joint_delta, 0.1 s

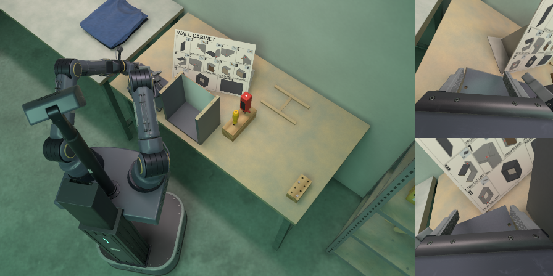R joints -28 68 -10 94 -111 52 -12, 615 -99 109, 74 -39 -54, -61 -74 -30, 105. L joints -5 66 -11 75 89 28 81, 690 46 110, 54 -59 -59, -44 -80 40, 81. Torso joints 571. Base. Camera -563 -603 1924, 44 12 -89, 18 -98 -4

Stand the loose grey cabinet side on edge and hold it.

R471461513537518513498499 L499445505563496512495499 B500500500
